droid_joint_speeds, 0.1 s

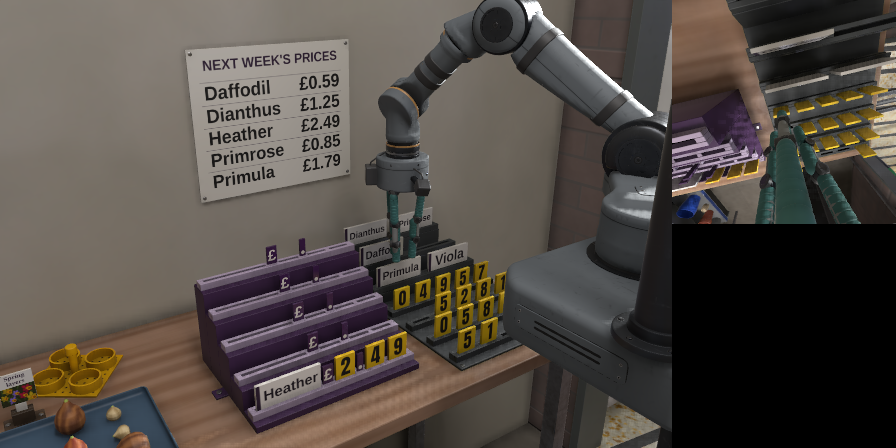R joints 50 -72 45 90 -13 52 -22, 545 37 133, -1 1 -100, 50 -86 -1, 30. Torso joints 822. Base. Camera -351 717 623, 80 -48 -36, -52 -86 -2

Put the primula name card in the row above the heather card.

[-0.07, 0.40, 0.37, -0.51, -0.05, 0.17, -0.38, 0.77, 0.002, 0.000, 0.000, 0.00]
